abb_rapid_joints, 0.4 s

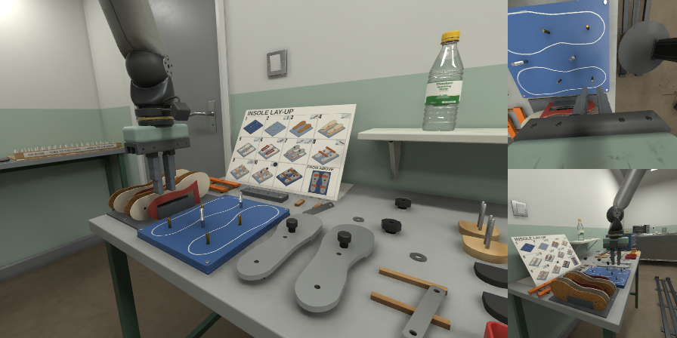R joints 24 27 30 129 -28 29 -62, 425 19 91, 1 0 -100, -100 0 -1, 16. Torso joints 514. Base. Camera 171 -399 222, 78 59 -22, 59 -80 -3
MoveAbsJ [24.0,27.3,30.5,129.4,-27.9,29.3,-61.9], vmax, fine, tool0;
g_MoveTo 16.4;
Set_torso [514.1];
Set_base [0.0,0.0,0.0];

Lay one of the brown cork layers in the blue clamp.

MoveAbsJ [24.1,27.3,30.5,129.4,-27.9,29.2,-62.0], vmax, fine, tool0;
Set_base [0.0,-22.2,0.0];
